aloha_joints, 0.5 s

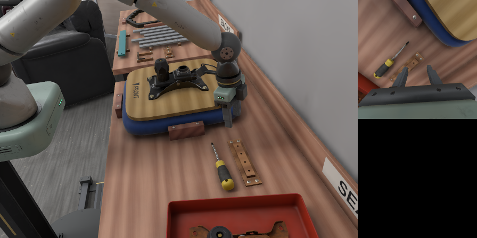R joints 6 55 -3 74 4 46 29, 686 -89 111, 8 0 -100, 63 77 5, 50. Torso joints 559. Base. Camera 492 -770 624, 4 81 -58, 99 -13 -11
[0.108, 0.965, -0.055, 1.300, 0.075, 0.803, 0.497, 0.45, 0.559, 0.000, 0.000, 0.000]

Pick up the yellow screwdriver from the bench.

[0.244, 0.974, -0.132, 1.385, 0.223, 0.701, 0.813, 0.45, 0.559, 0.000, 0.000, 0.000]
